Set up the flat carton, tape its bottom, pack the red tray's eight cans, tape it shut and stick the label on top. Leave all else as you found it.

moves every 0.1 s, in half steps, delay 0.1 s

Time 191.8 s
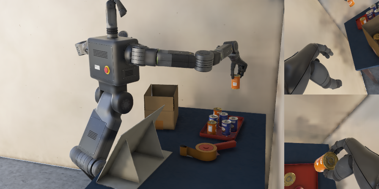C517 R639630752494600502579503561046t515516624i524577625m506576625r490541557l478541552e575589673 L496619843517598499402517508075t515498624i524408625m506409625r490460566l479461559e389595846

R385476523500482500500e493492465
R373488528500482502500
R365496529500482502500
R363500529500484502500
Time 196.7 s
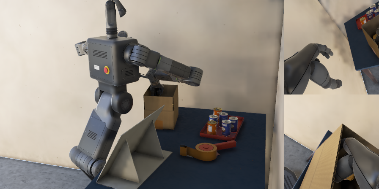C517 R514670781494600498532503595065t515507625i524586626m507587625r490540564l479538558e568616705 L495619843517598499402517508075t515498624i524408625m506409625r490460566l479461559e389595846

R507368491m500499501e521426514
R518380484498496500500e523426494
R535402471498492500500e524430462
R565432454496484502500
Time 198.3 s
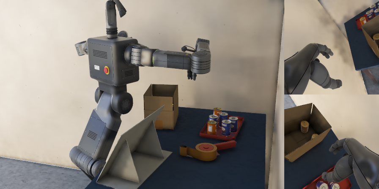C517 R574629739493598480482518597064t515507625i524586626m507586626r490540566l479539559e568586651 L496619843517598499402517508075t515498624i524408625m506409625r490460566l479461559e389595846

R604484428492472503500e507494513
R606482428492472503500e512492523
R599484431492474501500
R562488458494482499500
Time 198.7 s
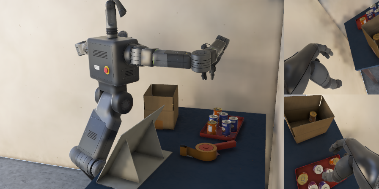C517 R595625724495596474463522590064t515507625i524586626m507586626r490540566l479539559e569585653 L496619843517598499402517508075t515498624i524408625m506409625r490460566l479461559e389595846

R526494482
hold
L496498500
hold
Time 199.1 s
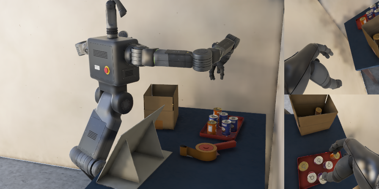C517 R604624719496596472456524587064t515507625i524586626m507586626r490540566l479539559e570584656 L496619843517598499402517508075t515498624i524408625m506409625r490460566l479461559e389595846

hold
B499500500
B491496501
B478489502
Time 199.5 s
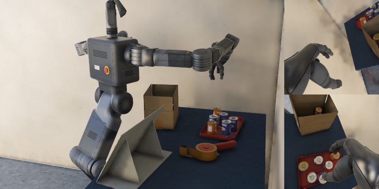C517 R603624719497596471456524586064t515507625i524586626m507586626r490540566l479539559e570584655 L496619843517598499402517508075t515498624i524408625m506409625r490460566l479461559e389595846

B464482504
B458479505
R496496483 B459480504
B470485503
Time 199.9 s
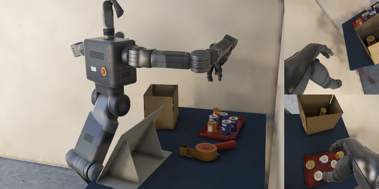C517 R598624708497596471455525586064t515507625i524586626m507586626r490540566l479539559e565584642 L489619830517598499402517507075t515498624i524408625m506409625r490460566l479461559e381595832

B485493502
hold
hold
hold
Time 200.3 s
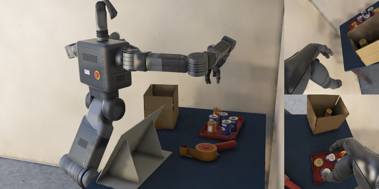C517 R594624698497596472455524586064t515507625i524586626m507586626r490540566l479539559e563584637 L484618821518598500402518506075t515498624i524408625m506409625r490460566l479461559e378595823

hold
R494496483502500500500
hold
hold
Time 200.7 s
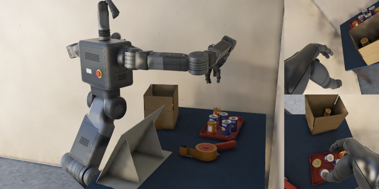C517 R594624700497596471455524586064t515507625i524586626m507586626r490540566l479539559e562584636 L485619823517598499402517506075t515498624i524408625m506409625r490460566l479461559e378595824

hold
hold
hold
R498546498
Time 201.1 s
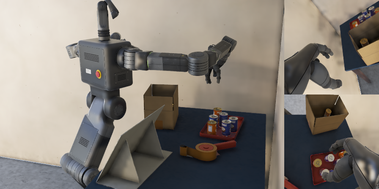C517 R595624700497596471455524586064t515507625i524586626m507586626r490540566l479539559e562584636 L485619822517598499402517506075t515498624i524408625m506409625r490460566l479461559e378595824

R498594496
R499624494
R498622496
R498624498
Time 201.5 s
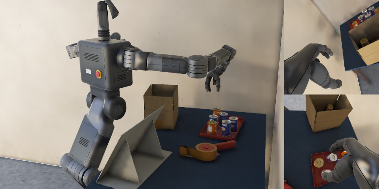C517 R595639700497596471454524586064t515507625i524586626m507586626r490540566l479539559e562588635 L485619822517598499402517506075t515498624i524408625m506409625r490460566l479461559e378595824

R498622500e499530508
R498622500500502498500
R498612498
R498574496
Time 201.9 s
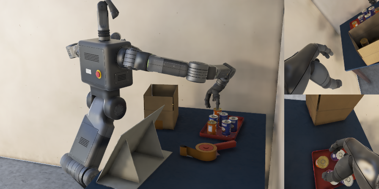C517 R595664699497596471455524586064t515507625i524586626m507586626r490540566l479539559e562595637 L485619822517598499402517506075t515498624i524408625m506409625r490460566l479461559e378595824

R500530498
hold
hold
R498496500
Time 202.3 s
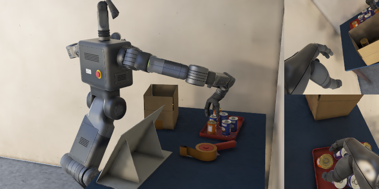C517 R595674699497596471455525586064t515507625i524586626m507586626r490540566l479539559e562599639 L485619822517598499402517506075t515498624i524408625m506409625r490460566l479461559e378595824

hold
R500502500
R500534502
R500568504
R498578504
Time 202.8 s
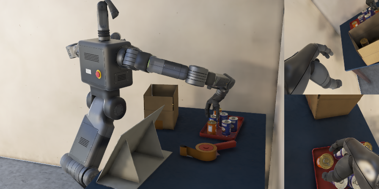C517 R595678699497596471456525586064t515507625i524586626m507586626r490540566l479539559e562600639 L485619822517598499402517506075t515498624i524408625m506409625r490460566l479461559e378595824

R500562502
R498536500
hold
hold
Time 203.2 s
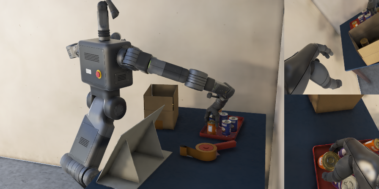C517 R595689700497596471455524586064t515507625i524586626m507586626r490540566l479539559e562606644 L485619822517598499402517506075t515498624i524408625m506409625r490460566l479461559e378595824

hold
hold
Rt500502500i499498500m499497500
Rt500504500i499496500m499495500
Rt500504500m500495500
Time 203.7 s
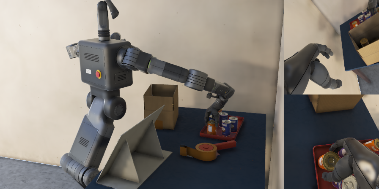C517 R595689700497596471455525586064t515507625i524586626m507586626r490540566l479539559e562606644 L485619822517598499402517506075t515498624i524408625m506409625r490460566l479461559e378595824

Rt500504500i500496500m500495500
Rt500504500i500496500m500495500
Rt500504500i500495500m500494500
Rt500504500i500495500m500500499
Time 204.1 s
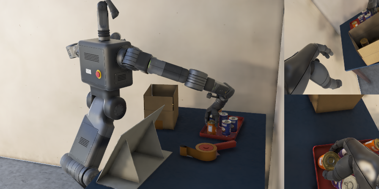C517 R595689700497596471455525586053t515512625i523580626m506579626r490540566l479539559e562606644 L485619822517598499402517506075t515498624i524408625m506409625r490460566l479461559e378595824

Rt500499500i500495500
Rt500504499i500498499m500496499
Rt501514499i500494499m500492499r500500498l500501498
Rt502523496i499490498m500488497r500500497l501500497
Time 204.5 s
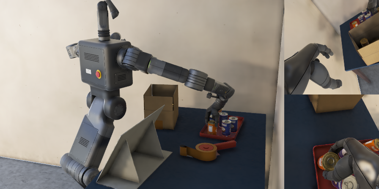C517 R595689700497596471455525586050t515512624i524577625m506577625r490540566l479539559e562606644 L485619822517598499402517506075t515498624i524408625m506409625r490460566l479461559e378595824

Rt502524496i499489498r500500497l501501497
R500490500t502524495i499488498m500487497r500500497l501501497
R500446500r500500497
R500394500r500500497l500500498e503450470
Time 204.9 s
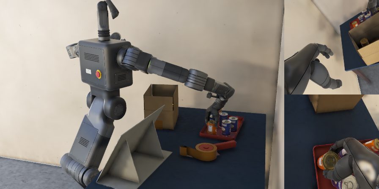C517 R595688700497596471455525586047t515515624i524577625m507577625r490540562l479540555e562606643 L485619822517598499402517506075t515498624i524408625m506409625r490460566l479461559e378595824

R500362500t501523496i498487498r500500497l500500498e500440464
R496358500502502500500e500444468
R498358500502504500500r500501497l500501498
R498362500500508500500
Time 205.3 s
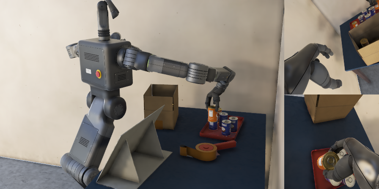C517 R595662700497596472456524587047t515514624i524577625m507577625r490540559l479540553e562596637 L485619822517598499402517506075t515498624i524408625m506409625r490460566l479461559e378595824

R496364502500510500500
R489374505498510502500i499488498r500501499l500501499
R474390515500512502500
R457408525500512502500
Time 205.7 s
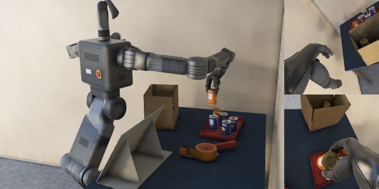C517 R594637700495596472462524589047t515514624i524576625m507576625r490542557l478541551e561589633 L485619822517598499402517506075t515498624i524408625m506409625r490460566l479461559e378595824

R433438539500512500500t502524496r499501499e497482492
R414460551500512500500e498486496
R396484561500512500500e502490502
R386494567500512502500
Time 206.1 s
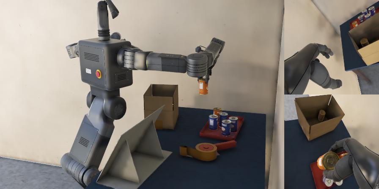C517 R580626708493596473469524592047t515514624i524577625m507576625r490542556l478542551e561585632 L485619822517598499402517506075t515498624i524408625m506409625r490460566l479461559e378595824

R381498569500512502500
R381498569500512500500
R381500569500512500500
R383500569502512502500
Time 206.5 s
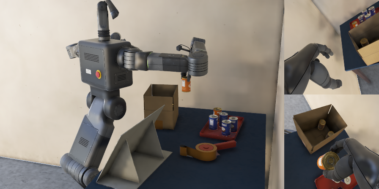C517 R557626722491596473477525594047t515514624i524577625m507577625r489542556l478542551e562585636 L485619822517598499402517506075t515498624i524408625m506409625r490460566l479461559e378595824

R383498569502514502500e522498569
R384498567500514500500e521494583 Le500498500
R382498567500512500500e519490601
R384498567502512500500
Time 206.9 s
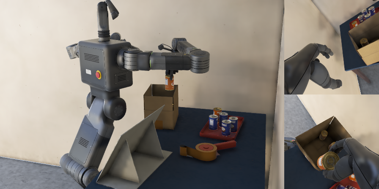C517 R533626736489596473485525596047t515514624i524577625m507577625r489542556l478542551e567585649 L485619822517598499402517506075t515498624i524408625m506409625r490460566l479461559e378596824

R392512562502512502500
R405526554500512502500
R438560535
R468596516e497548530
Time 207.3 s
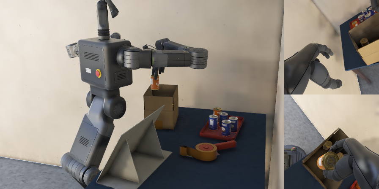C517 R513630748487596475492525597047t515514624i524577625m507577625r489542556l478542551e568585671 L485619823517598499402517506075t515498624i524408625m506409625r490460566l479461559e378594824

R490622501502502500500
R493626493
R485622488
R480614486
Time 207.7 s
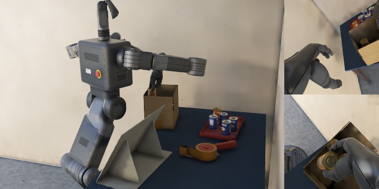C517 R510654749486596475493524597047t515514624i524577625m507577625r489542556l478542551e567597675 L485619823517598499402517506075t515498624i524408625m506409625r490460566l479461559e378595824

R483602488
R493592493e486546496
R500584498
R500578498
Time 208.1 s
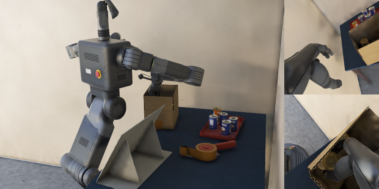C517 R507674748486596475493524597047t515514624i524577625m507577625r489542556l478542551e564609674 L484619823517598499402517506075t515498624i524408625m506409625r490460566l479461559e378595824

R500564498
R500548498
R500524498
hold
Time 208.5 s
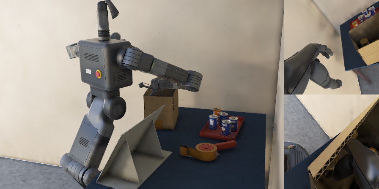C517 R507687748486596475493524597047t515514624i524577625m507577625r489542556l478542551e561616674 L485619823517598499402517506075t515498624i524408625m506409625r490460566l479461559e378595824

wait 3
R502498498
R502498496
hold
hold
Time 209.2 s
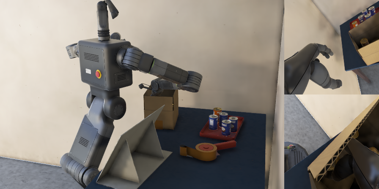C517 R507687748486596475493524597047t515514624i524577625m507577625r489542556l478542551e561617674 L485619823517598499402517506075t515498624i524408625m506409625r490460566l479461559e378595824

hold
R500498498t502518497i499491498m499490497
Rt501506499i499497499m500496499
Rt500499500i500501500m500501500
Rt499499500i500501500
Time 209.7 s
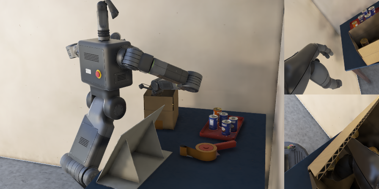C517 R507687747486596475493524597048t516514624i524577625m506577625r489542556l478542551e561617673 L485619823517598499402517506075t515498624i524408625m506409625r490460566l479461559e378595824

Rt500499500i500502500m500502500
Rt500498500i500502500m500502500
Rt500495500i500506500m500506500r500499501l500499501
Rt500494500i500507500m500507500r501497503l500500503
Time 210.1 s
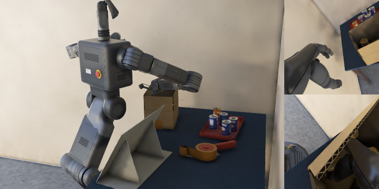C517 R507687747486596475493524597053t515511624i524579625m506579625r489542556l478542551e561617673 L485619823517598499402517506075t515498624i524408625m506409625r490460566l479461559e378595824

Rt500497500r500499506l500499503
Rr500499505l501498506
R500490498
R500446498r500500502l500500503
